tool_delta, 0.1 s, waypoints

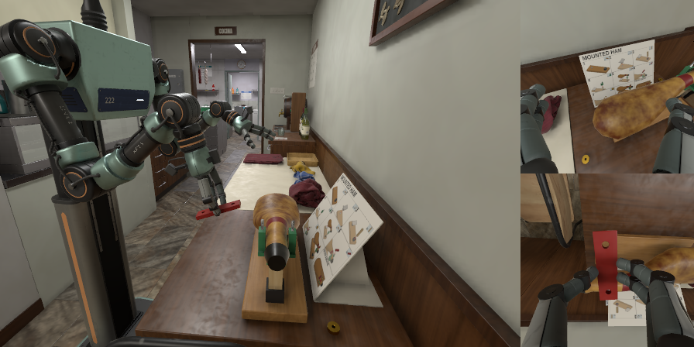R -101 251 539, 30 95 2, -4 -1 100, 25, tips 0 -21 145, 12 21 146, -12 21 146. L 18 167 964, 78 51 -36, -45 7 -89, 126, tips 0 90 136, 12 -89 137, -12 -89 137. Base. Camera 556, 0 30 95, 100 -1 0

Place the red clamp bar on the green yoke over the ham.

R475512502494499499486t500515495i500489496m500489496 L500501500500500500500t500500500i500499500m500500500 B500500500
